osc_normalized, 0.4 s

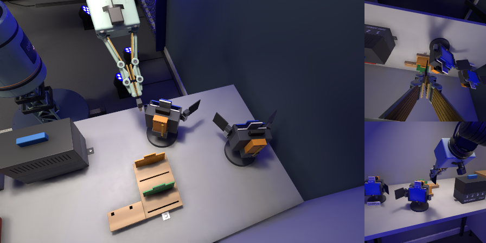R 535 -588 229, 3 -78 -63, 100 4 1, 2. Camera 491 -982 714, 25 44 -86, 94 -34 10

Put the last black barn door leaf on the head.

[0.142, 0.319, -0.231, 0.014, -0.001, 0.017, 1.00]
